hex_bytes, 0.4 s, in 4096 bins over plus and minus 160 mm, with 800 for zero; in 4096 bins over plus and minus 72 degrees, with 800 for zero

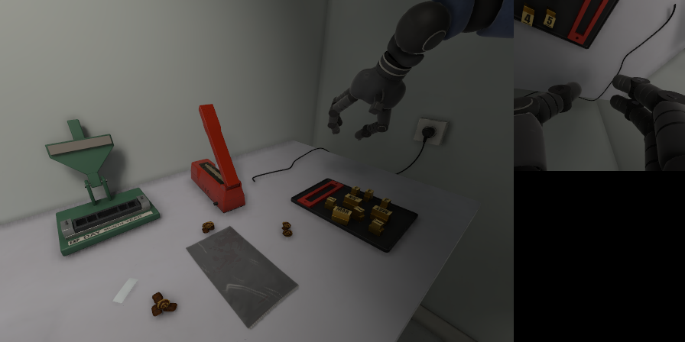R 246 170 614, -14 82 56, -91 -33 26, 40, tips 0 -36 177, 15 26 178, -15 26 178. Base. Camera 370, 0 44 90, 100 0 0

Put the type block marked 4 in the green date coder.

8866D084588B8B55AEDCD8008327FF8007F47FE8007F47FE800800800
